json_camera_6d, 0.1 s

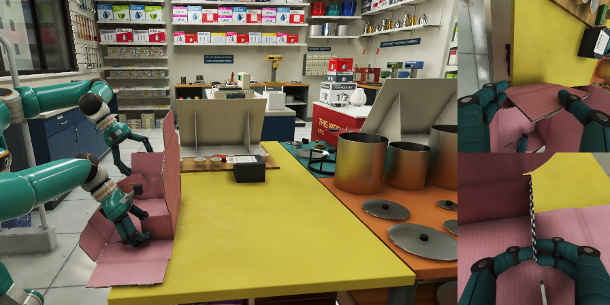R -204 216 759, 60 77 23, -2 30 -95, 0, tips 0 -6 127, 12 9 129, -12 10 127. L -296 31 993, 57 78 27, 81 -59 -3, 81, tips 0 48 145, 12 -48 147, -12 -53 151. Base. Camera 1254, 0 -96 -29
{"right": {"position": [-0.204, 0.216, 0.759], "rotation": [0.800, -0.567, -0.197, -0.023, 0.298, -0.954], "gripper": 0.000, "thumb": [0.000, -0.006, 0.127], "index": [0.012, 0.009, 0.129], "middle": [-0.012, 0.010, 0.127]}, "left": {"position": [-0.296, 0.031, 0.993], "rotation": [-0.133, -0.231, 0.964, 0.810, -0.586, -0.029], "gripper": 0.081, "thumb": [0.000, 0.048, 0.145], "index": [0.012, -0.048, 0.147], "middle": [-0.012, -0.053, 0.151]}, "base": [0.000, 0.000, 0.000]}

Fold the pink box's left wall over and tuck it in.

{"right": {"position": [-0.207, 0.235, 0.764], "rotation": [0.807, -0.555, -0.203, -0.029, 0.305, -0.952], "gripper": 0.000, "thumb": [0.000, 0.006, 0.119], "index": [0.012, 0.000, 0.124], "middle": [-0.012, -0.002, 0.123]}, "left": {"position": [-0.305, 0.042, 0.992], "rotation": [-0.143, -0.197, 0.970, 0.821, -0.570, 0.005], "gripper": 0.078, "thumb": [0.000, 0.041, 0.145], "index": [0.012, -0.041, 0.147], "middle": [-0.012, -0.060, 0.149]}, "base": [0.000, 0.000, 0.000]}
